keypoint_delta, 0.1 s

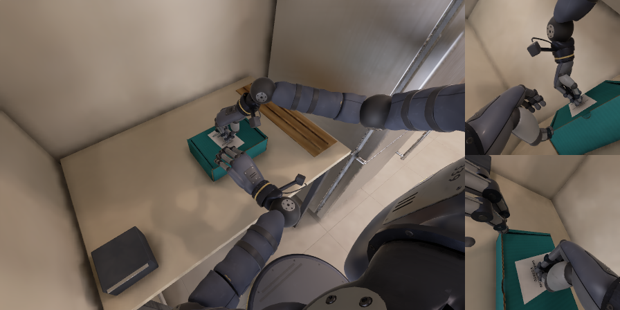R -29 588 527, -1 100 1, -100 -1 8, 0, tips 12 42 121, 22 47 125, 3 50 125, -12 51 122, -27 52 110. L -16 549 398, -53 59 60, 39 80 -45, 44, tips 15 -17 124, 21 -76 125, 4 -77 125, -13 -77 122, -28 -79 109. Base. Camera 1474, -1 79 61, 100 2 0

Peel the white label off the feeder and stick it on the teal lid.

R515507483507500498498501499t505528486i498488494m501493497r500500500 L490499477499498506500488507t500500500i500500500m500500500r500499500l500500500
